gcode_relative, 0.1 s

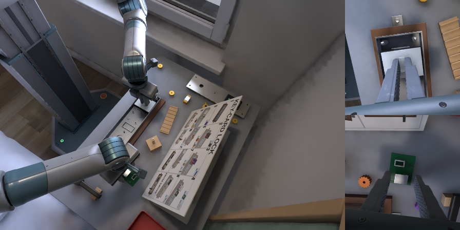R 507 -189 42, 0 0 -100, -10 -99 0, 46. L 392 96 59, 0 12 -99, 100 2 0, 11. Base. Camera 704 -259 852, -20 41 -89, 85 52 5

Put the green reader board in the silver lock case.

T1 G91 G1 X-0.4 Y0.2 Z-7.2 A0.0 B0.0 C0.0 S42.8
T2 G91 G1 X0.0 Y0.0 Z-1.5 A0.0 B0.0 C0.0 S5.9
